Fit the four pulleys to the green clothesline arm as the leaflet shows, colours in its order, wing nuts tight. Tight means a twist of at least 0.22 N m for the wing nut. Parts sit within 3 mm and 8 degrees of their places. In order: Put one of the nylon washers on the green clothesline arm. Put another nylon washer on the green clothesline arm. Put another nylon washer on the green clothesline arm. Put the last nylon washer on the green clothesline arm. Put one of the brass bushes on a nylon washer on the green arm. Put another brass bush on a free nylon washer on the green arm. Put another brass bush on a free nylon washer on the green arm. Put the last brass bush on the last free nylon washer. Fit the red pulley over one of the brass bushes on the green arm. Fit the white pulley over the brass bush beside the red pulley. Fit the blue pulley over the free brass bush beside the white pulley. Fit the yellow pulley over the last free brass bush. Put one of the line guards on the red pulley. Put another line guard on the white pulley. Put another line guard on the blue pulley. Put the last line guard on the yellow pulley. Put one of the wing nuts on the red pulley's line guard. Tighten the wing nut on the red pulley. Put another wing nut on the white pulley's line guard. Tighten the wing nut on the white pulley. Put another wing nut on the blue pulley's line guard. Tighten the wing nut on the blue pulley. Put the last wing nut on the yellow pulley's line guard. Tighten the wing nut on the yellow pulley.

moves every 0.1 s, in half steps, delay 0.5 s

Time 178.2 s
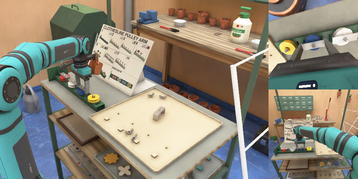C529 R443659519500600500434500575071

hold
hold
R500486497
R500466497
R507448495500502500500
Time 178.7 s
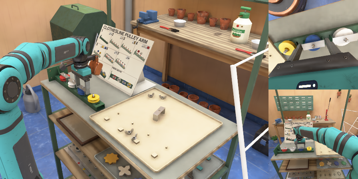C529 R443660519500600500434500575083

R516438491500506500500
R540450479500514500505
R570472465500526500500
R594492456500538500500
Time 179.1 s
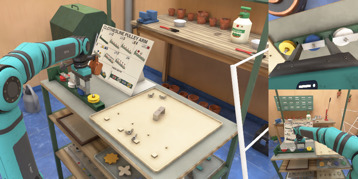C529 R443658519500600500434500575079

R604502451500542500500
R605504449501544498500
R606506449499544497500
R606506448499544497500
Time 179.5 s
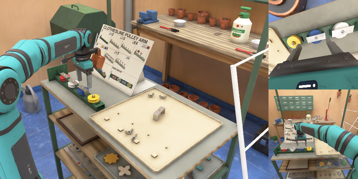C529 R447649517500600500438500578084

R608506449499544497500
R608506450501544498500
R608506449500544498500
R608506448498544500500
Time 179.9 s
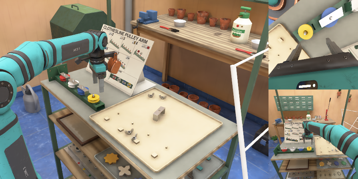C529 R466650509499600500461499592084

R607506449498542498500
R607506450498542498500
R608506449500544498500
R609506449500544498500
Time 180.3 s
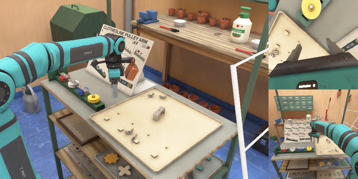C529 R488651499500600501491499600084

R608504449500544498500
R603506452498542499500
R597504455497540499500
R580504463499532498500
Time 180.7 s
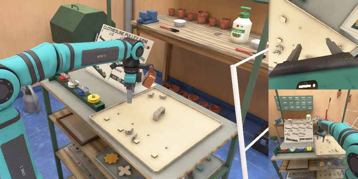C529 R505652491499600500515500599084

R557502472499524498500
R534500483499514498500
hold
hold
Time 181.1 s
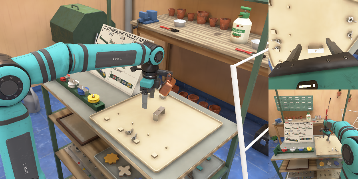C529 R527654481499600500544500590084

hold
hold
hold
hold
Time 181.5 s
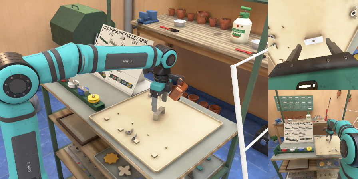C529 R535654477500600500554500584084

R498498501
hold
hold
R497498499
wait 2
R499508498
R499520498
R499534498
R499540498
R499534498
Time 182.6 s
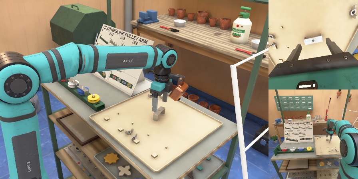C529 R535654478500600500554500584084

R499524498
hold
R497502499
hold
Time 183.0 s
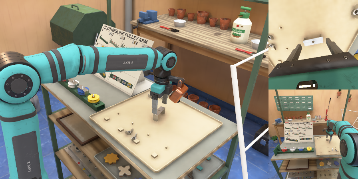C529 R535659478500600500554500584084

R497498499500502500475
hold
hold
hold
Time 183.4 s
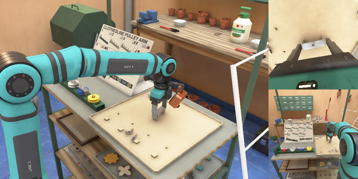C529 R535663478500600500554500584084

hold
hold
R493480500500498500500
R485464503500496500500
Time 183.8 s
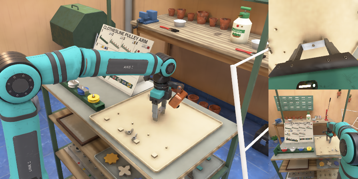C529 R535663478500600500555500584071

R463458510502484499500
R440464517500472500500
R423474523500462500500
R416478524500458500500
R415480525501458502500
R414480526501458502500
